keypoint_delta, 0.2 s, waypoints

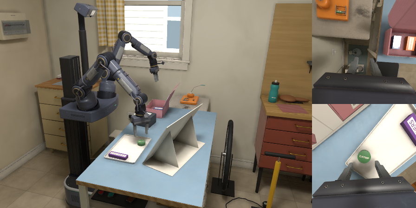R -84 698 1381, 0 100 0, -88 0 -48, 66. L 14 564 2190, 20 98 -6, -29 0 -96, 34. Base. Camera 776, 0 34 94, 100 -1 0

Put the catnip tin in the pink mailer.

R498507490500500499499500500 L500500500 B500500500
